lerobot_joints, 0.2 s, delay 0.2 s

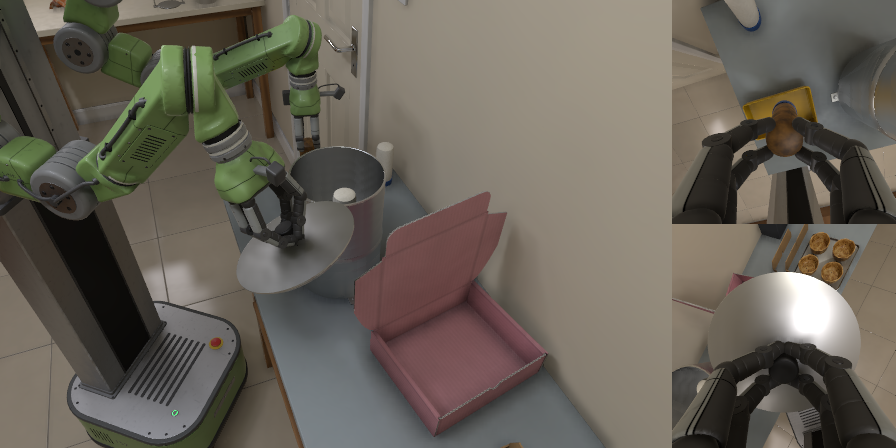R joints -3 -1 74 64 122 145 -120, 592 -167 365, 42 3 -91, -37 -91 -20, 0, tips 20 -5 144, 18 6 145, -18 5 145, -18 -6 145. L joints 16 -30 83 61 58 -145 153, 440 301 194, 3 0 -100, 36 -93 1, 17, tips 20 16 144, 18 -17 145, -18 -19 146, -18 21 146. Torso joints 794. Base. Camera 832 -648 881, -24 69 -68, 95 32 -1
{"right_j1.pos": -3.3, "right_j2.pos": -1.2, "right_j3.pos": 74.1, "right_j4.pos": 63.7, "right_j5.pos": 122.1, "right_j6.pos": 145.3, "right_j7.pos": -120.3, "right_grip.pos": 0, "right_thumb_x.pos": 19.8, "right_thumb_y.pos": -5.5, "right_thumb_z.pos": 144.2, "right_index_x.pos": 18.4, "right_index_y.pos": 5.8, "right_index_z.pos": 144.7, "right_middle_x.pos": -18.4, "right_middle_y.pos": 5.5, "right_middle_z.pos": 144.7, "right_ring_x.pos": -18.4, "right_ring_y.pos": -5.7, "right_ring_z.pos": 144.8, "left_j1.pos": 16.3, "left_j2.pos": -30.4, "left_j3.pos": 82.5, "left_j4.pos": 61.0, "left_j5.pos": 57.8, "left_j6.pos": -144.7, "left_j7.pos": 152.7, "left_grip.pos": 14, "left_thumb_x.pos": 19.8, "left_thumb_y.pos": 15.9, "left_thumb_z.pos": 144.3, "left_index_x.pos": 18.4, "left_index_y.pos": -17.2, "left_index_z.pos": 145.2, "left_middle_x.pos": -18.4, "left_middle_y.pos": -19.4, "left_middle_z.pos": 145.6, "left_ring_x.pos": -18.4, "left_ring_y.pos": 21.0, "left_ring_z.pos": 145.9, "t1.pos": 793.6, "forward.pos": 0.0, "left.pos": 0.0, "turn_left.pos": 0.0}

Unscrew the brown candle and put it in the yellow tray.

{"right_j1.pos": -3.3, "right_j2.pos": -1.5, "right_j3.pos": 73.5, "right_j4.pos": 64.4, "right_j5.pos": 122.5, "right_j6.pos": 144.8, "right_j7.pos": -119.9, "right_grip.pos": 0, "right_thumb_x.pos": 18.7, "right_thumb_y.pos": 16.0, "right_thumb_z.pos": 131.4, "right_index_x.pos": 18.4, "right_index_y.pos": -27.2, "right_index_z.pos": 121.7, "right_middle_x.pos": -18.4, "right_middle_y.pos": -28.0, "right_middle_z.pos": 122.3, "right_ring_x.pos": -18.4, "right_ring_y.pos": 29.2, "right_ring_z.pos": 120.9, "left_j1.pos": 16.5, "left_j2.pos": -30.7, "left_j3.pos": 81.5, "left_j4.pos": 57.7, "left_j5.pos": 53.1, "left_j6.pos": -138.8, "left_j7.pos": 148.4, "left_grip.pos": 2, "left_thumb_x.pos": 18.7, "left_thumb_y.pos": -1.5, "left_thumb_z.pos": 136.4, "left_index_x.pos": 18.4, "left_index_y.pos": 10.8, "left_index_z.pos": 130.2, "left_middle_x.pos": -18.4, "left_middle_y.pos": 12.5, "left_middle_z.pos": 129.6, "left_ring_x.pos": -18.4, "left_ring_y.pos": -11.9, "left_ring_z.pos": 130.0, "t1.pos": 797.7, "forward.pos": 0.0, "left.pos": 0.0, "turn_left.pos": 0.0}
